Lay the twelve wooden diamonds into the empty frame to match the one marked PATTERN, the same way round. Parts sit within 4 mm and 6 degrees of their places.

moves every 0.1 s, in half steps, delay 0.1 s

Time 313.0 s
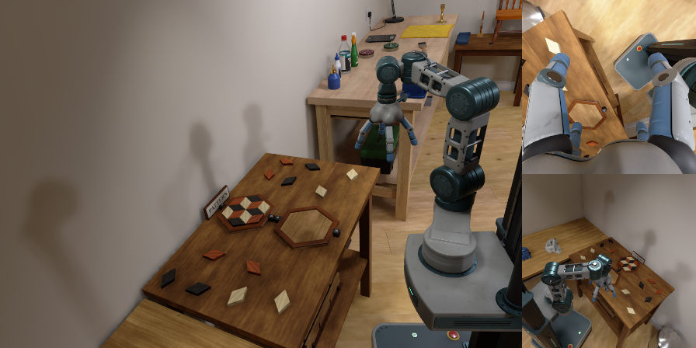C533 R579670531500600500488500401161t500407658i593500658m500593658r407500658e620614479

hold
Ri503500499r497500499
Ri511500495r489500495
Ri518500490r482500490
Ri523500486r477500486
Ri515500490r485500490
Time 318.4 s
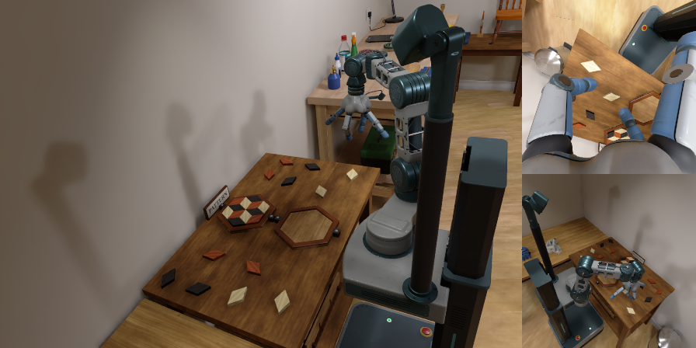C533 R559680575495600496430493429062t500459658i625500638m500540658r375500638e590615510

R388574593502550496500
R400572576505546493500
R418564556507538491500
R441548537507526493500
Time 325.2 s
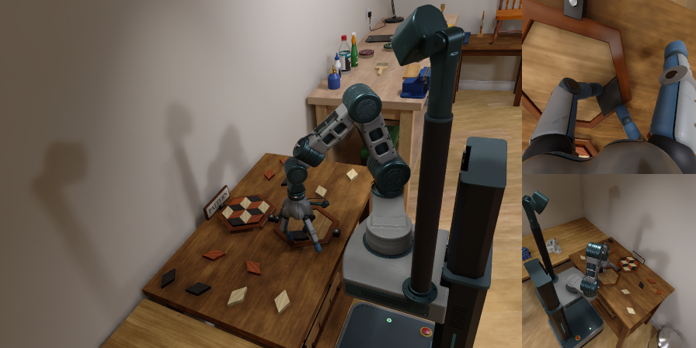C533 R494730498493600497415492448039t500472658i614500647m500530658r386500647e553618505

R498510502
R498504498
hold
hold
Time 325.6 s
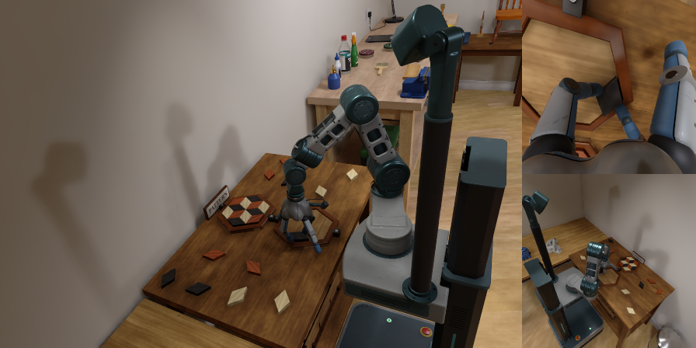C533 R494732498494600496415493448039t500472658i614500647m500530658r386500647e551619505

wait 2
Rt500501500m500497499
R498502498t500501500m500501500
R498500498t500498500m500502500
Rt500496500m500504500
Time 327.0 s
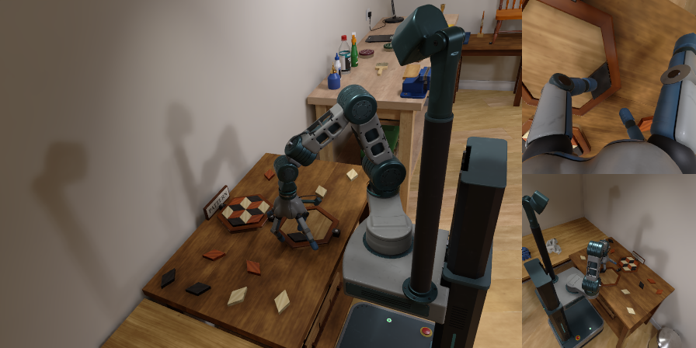C533 R487725493495600496421494439062t500460657i623500639m500541657r377500639e548618505

R422500446504468499500
R422500444504466499500
R422504444504466499500
R424510446502468498500e424534466
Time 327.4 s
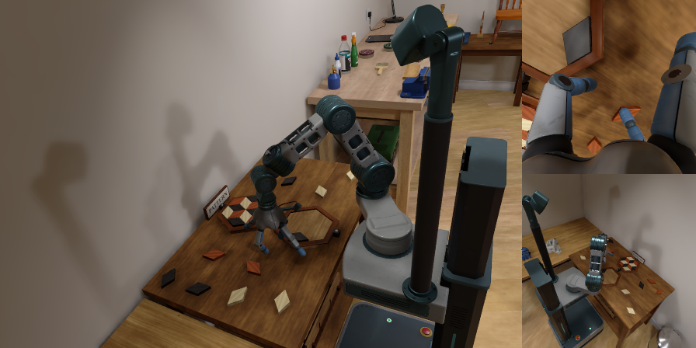C533 R468724480499600498440498420062t500460657i624500638m500541657r376500638e526624498

R435514454502474500500
R450514463502478500500
R465514475502484500500
R478512485502492502500
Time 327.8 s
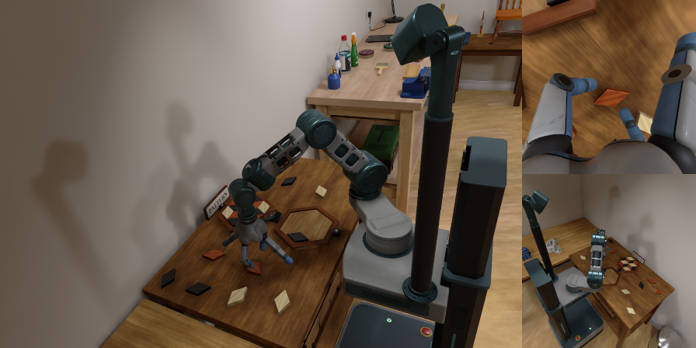C533 R456727472501600500455500411062t500460657i624500638m500541657r376500638e516628493

R491506493
hold
R500500500500500500500
hold
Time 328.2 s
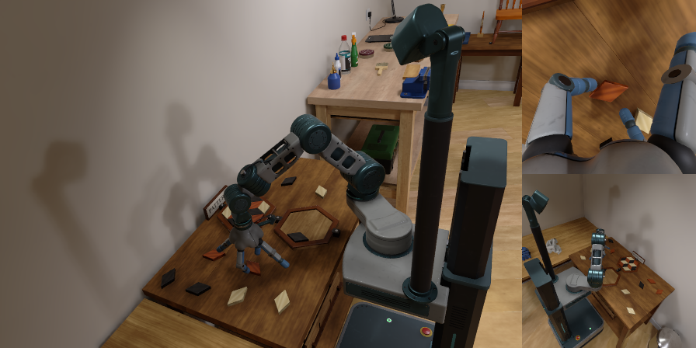C533 R453728470500600501458501409062t500460657i624500638m500541657r376500638e513630492

hold
R500516502t500505500m500496500
R498530504
R498532502t500505500m500496500
R498524500t500505500m500496500
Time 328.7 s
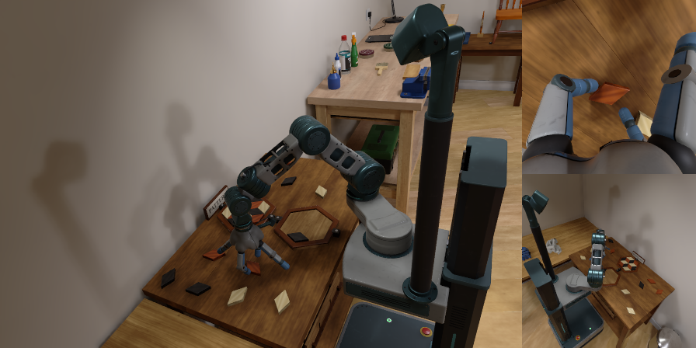C533 R453732470500600501458501409056t500463657i624500638m500538657r376500638e512631491

R500516500t500505500m500496500
R500508500t500505500m500496500
Rt500505500m500496500
R500500500500498500500t500505500m500496500
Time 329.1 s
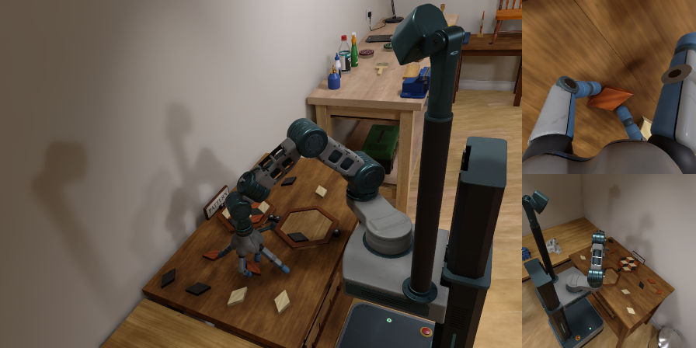C533 R453736470500600501458501409046t500469657i624500638m500534657r376500638e510632491

Rt500505500m500496500
Rt500501500m500500501
Rt500502499i499500501m500496499r501500501
R500496500i497500503r503500503
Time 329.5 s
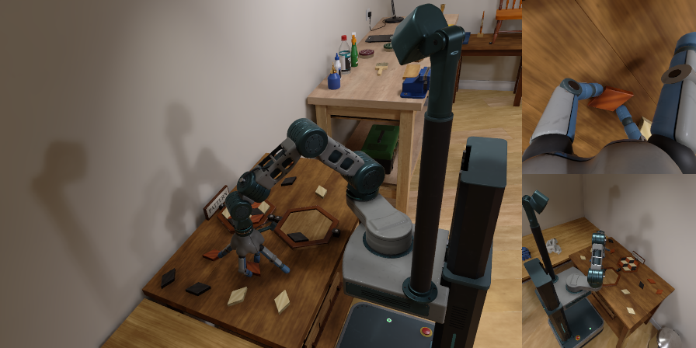C533 R453735470500600501459501409041t500473658i624500638m500532658r376500638e510632491

R500490500500502500500t500503499i496500504m500494498r504500504
R504478502500504500500i496500504r504500504
R511468505500508500500t500503499
R523464511500516500500i498500502r502500502
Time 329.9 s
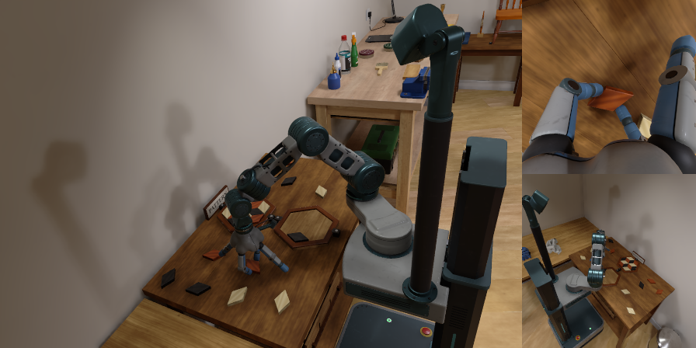C533 R454731471500600501456501410040t500473657i619500642m500531658r380500642e513630492

R532466516500526500500
R540472519502532498500
R544480522502534498500
R546488522502536498500
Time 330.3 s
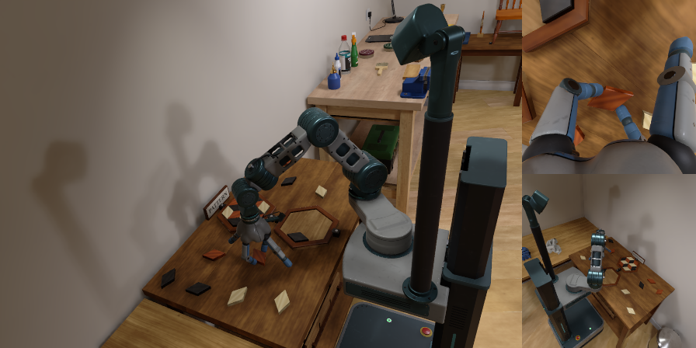C533 R462725474500600502437501422039t500473657i618500643m500531658r382500643e521626495

R547494524502538498500
R546498522500536498500
R546500522500536498500
R547498524501536496500
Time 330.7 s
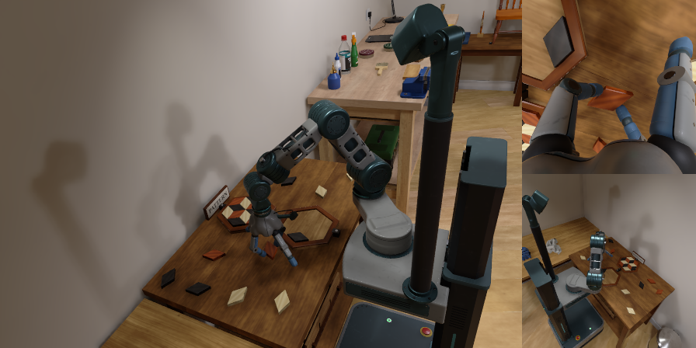C533 R472725479501600502418502442039t500473657i618500643m500531658r382500643e530622498

R547498524501536496500
R546500522500536498500e539496511
R546500522502538498500
R548500522502538498500
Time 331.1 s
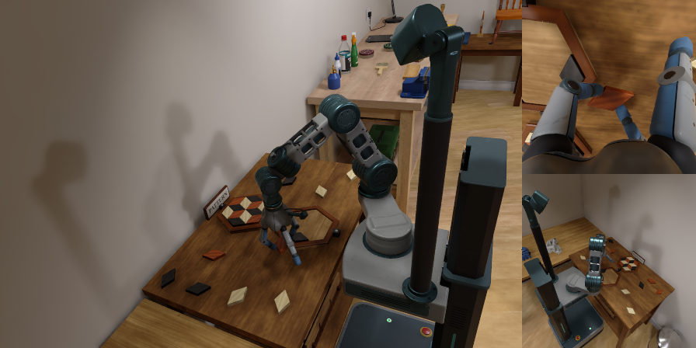C533 R482724484503600502406504467039t500473657i618500643m500531658r382500643e538621500

R545500524500536498500
R545500524498536498500
R546498522499536496500
R546500522501536496500
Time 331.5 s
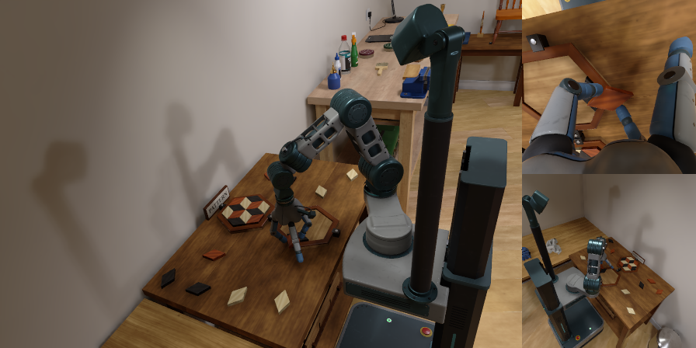C533 R491724488505600501401505491039t500473657i618500643m500531658r382500643e545619502

R545500524500536498500
R547500524500536498500
R547500524500536498500
R546502522500536498500
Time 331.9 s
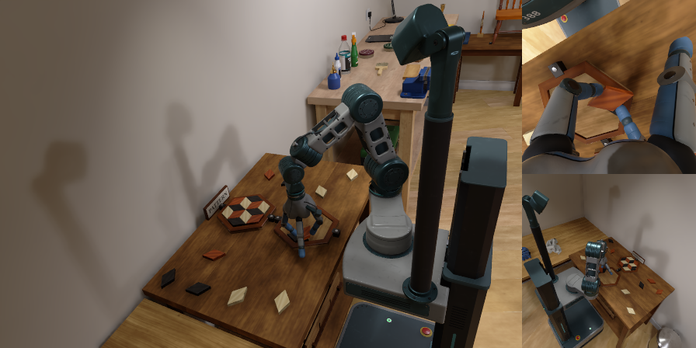C533 R501724493506600500402506518039t500473657i618500643m500531658r382500643e553617504

R546506522498536498500
R540510519498532498500
R530514516500524498500
R521514511500516498500
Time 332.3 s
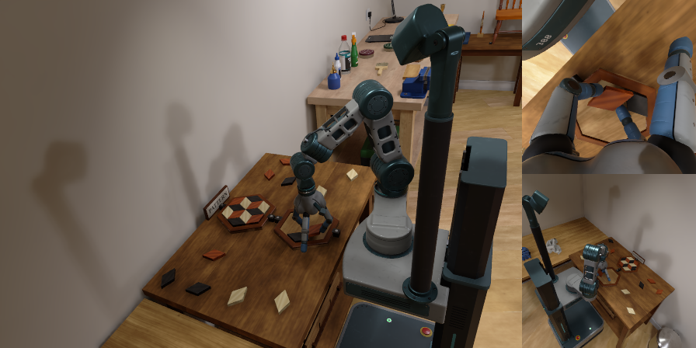C533 R510726497507600497410507542039t500473657i618500643m500531658r382500643e561616505

R513512508500510498500
hold
hold
hold
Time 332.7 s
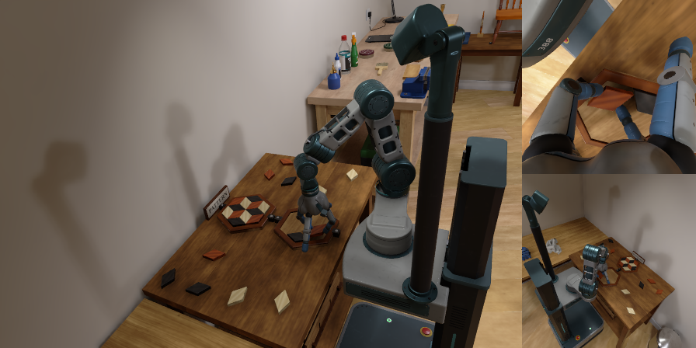C533 R512728499508600497412508548039t500473657i618500643m500531658r382500643e562616505

R500500500
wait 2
R500514498500502502500
R500526498499502504500
R499520496
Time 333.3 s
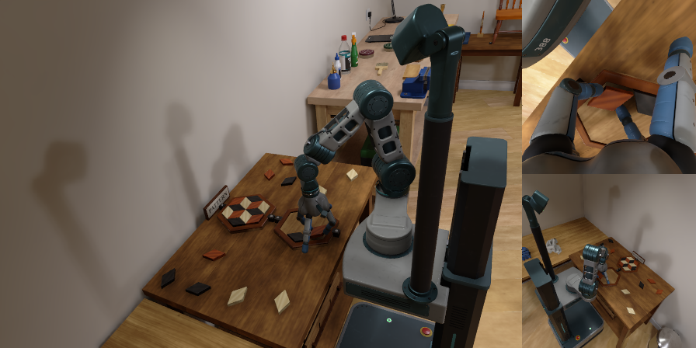C533 R512730498507600497413507548039t500473657i618500643m500531658r382500643e561616505

R499506496
R499500496
hold
R500502500
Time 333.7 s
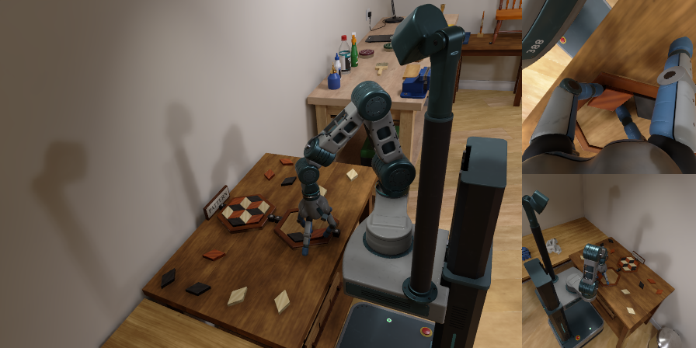C533 R512732498506600497413507548039t500473657i618500643m500531658r382500643e560617505

hold
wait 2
Rt500501500m500497499
R502500498t500499500m500499500
Rt500498500m500502500
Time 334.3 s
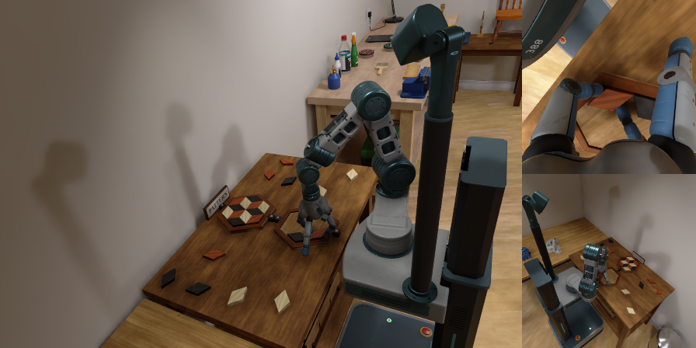C533 R512732498506600497413507548040t500473657i618500643m500531658r382500643e560617505

R502498500t500496500m500505500
R500492500t500488500i502500499m500511500r498500499
R498484498i504500497m500508500r496500497
R495474491500502500500i504500496r496500496
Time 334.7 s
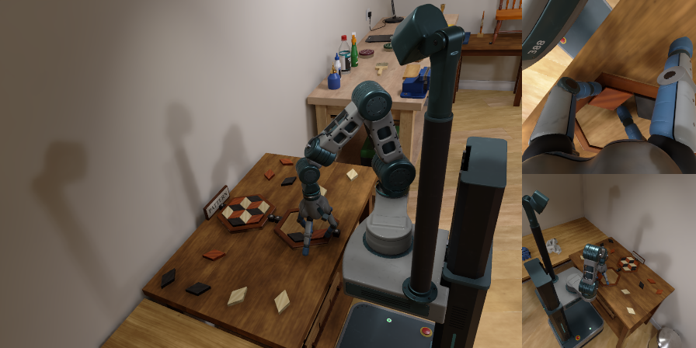C533 R512731498506600497413507548055t500465658i619500643m500538658r381500643e561616505

R489470478i504500496r496500496
R477474459502506500500e499502490
R467480441502508502500i502500498r498500498e481504490
R459490424502510502500e459504489
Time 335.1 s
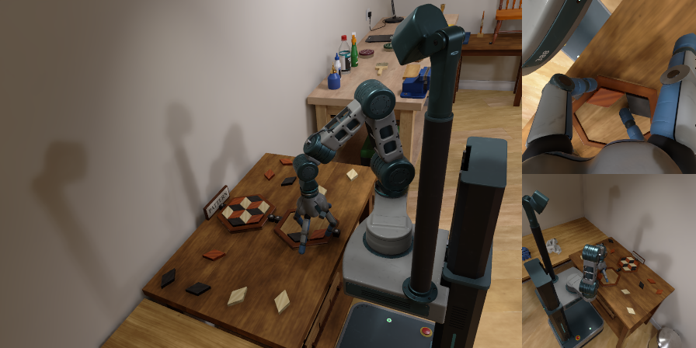C533 R510726493505600497414506550062t500460658i623500639m500541658r377500639e562616504

R452498415500512502500e441504487
R451502411500512502500e434506480
R453500411500512502500
R453500411502512502500
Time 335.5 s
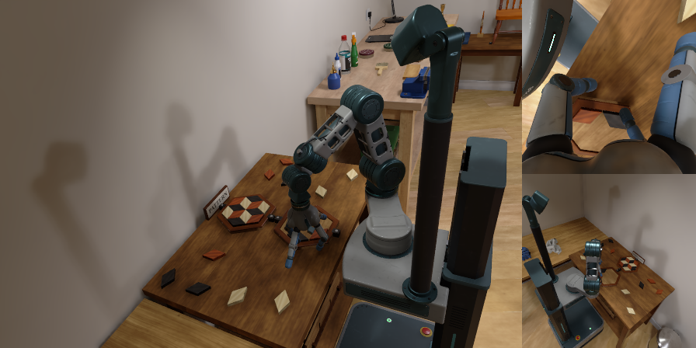C533 R500725476504600498418504558062t500460658i624500638m500541658r376500638e551617501

R451500409501510504500
R451500409499510504500
R453500411499512504500
R452504413502512502500
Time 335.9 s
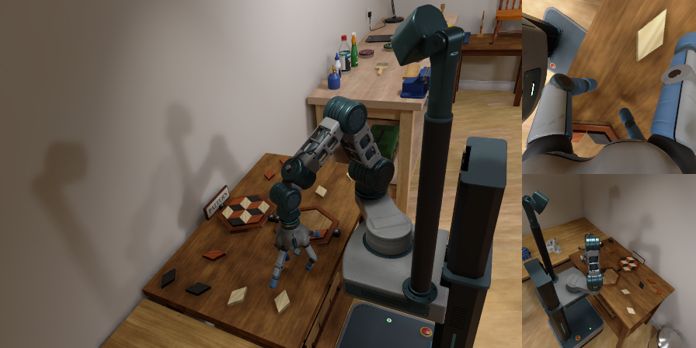C533 R488725454502600499424502565062t500460658i624500638m500541658r376500638e534622490

R452510413502512502500
R457514424499510504500
R467514441499508504500
R479514461
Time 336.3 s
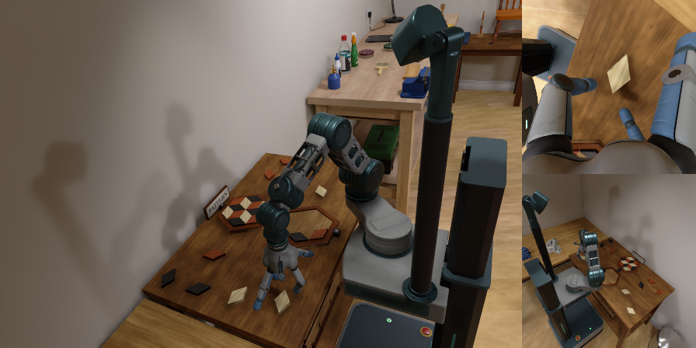C533 R479726439501600501430500571062t500460658i624500638m500541658r376500638e525626481

R487512476500502502500
R493506489
hold
hold
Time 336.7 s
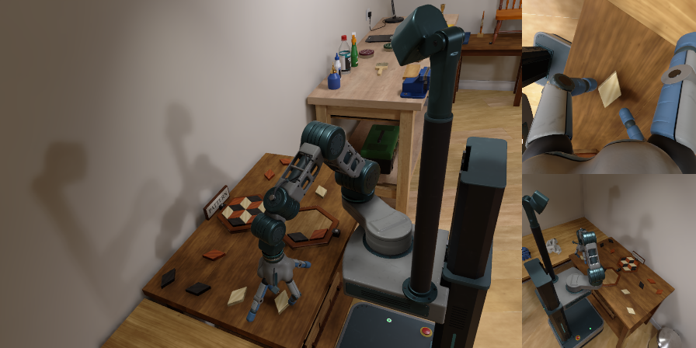C533 R476729433500600501431499573062t500460658i624500638m500541658r376500638e520628476

hold
hold
R500514500500502500500t500505500m500494500
R498528500
R498530500t500505500m500494500
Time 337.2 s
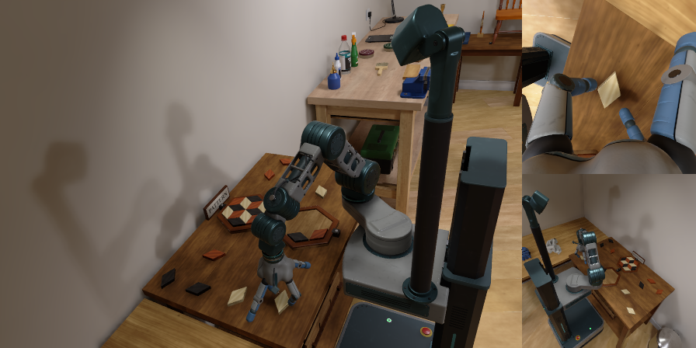C533 R476731433500600501432499573058t500462658i624500638m500539658r376500638e520629476

R500524500t500505500m500494500
R500516500t500505500m500494500
R500510500t500505500m500494500
Rt500505500m500494500
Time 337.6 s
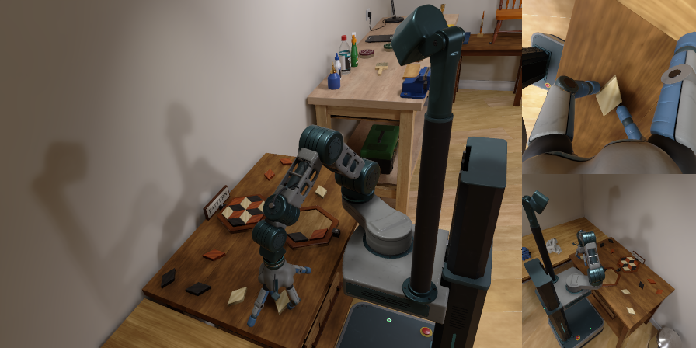C533 R475735433500600501432499573046t500468658i624500638m500532658r376500638e519631475

Rt500505500m500494500
Rt500502499m500497499
Rt500503498i498500502m500495497r502500502
Ri496500503m500495497r504500503
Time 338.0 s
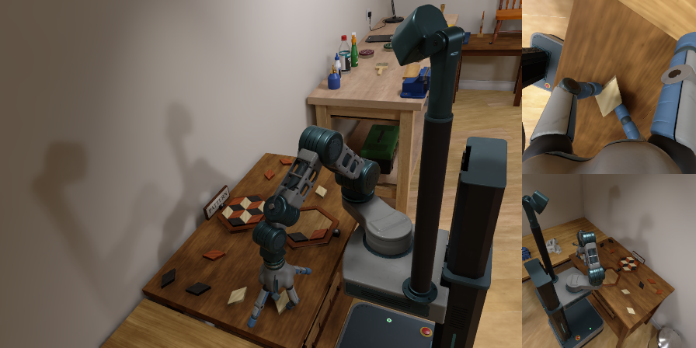C533 R475735433500600501432499573040t500471658i624500638m500529658r376500638e518631475

R500496500i496500504r504500504
R500488502t500502499i496500503r504500504
R503476510i494500505r506500505
R509468523498498498500i496500503r503500502
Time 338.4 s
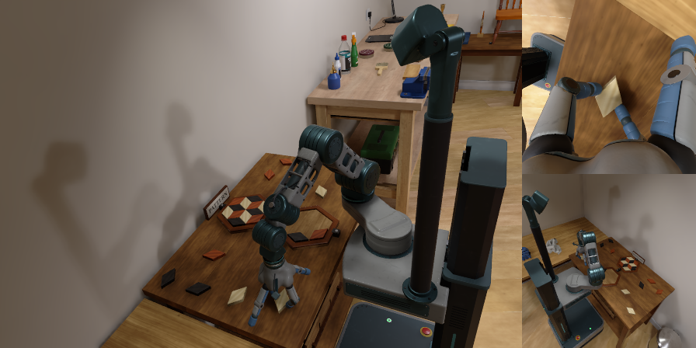C533 R476734433500600501432499573040t500471657i619500642m500529657r381500642e519630475

R517464544497494496500i495500503m500496499r501500501
R522466567497490496500i497500502r501500501
R530472584497488496500r503500502
R535480593495488493500r501500500
